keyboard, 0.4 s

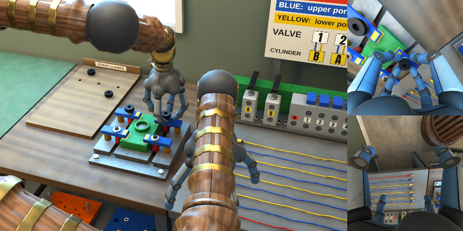R 72 730 658, 0 100 0, -34 0 94, 195, tips 0 -110 179, 109 0 179, 0 109 179, -109 0 179. L -50 843 1109, 0 100 0, 35 0 94, 41, tips 0 31 178, 30 -1 179, 0 -30 179, -30 0 179. Base. Camera 952, -2 61 79, 100 3 0

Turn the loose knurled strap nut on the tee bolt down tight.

L> f1 e1 x13 thumb 0 -6 1 index -6 0 0 middle 0 6 0 ring 7 0 0
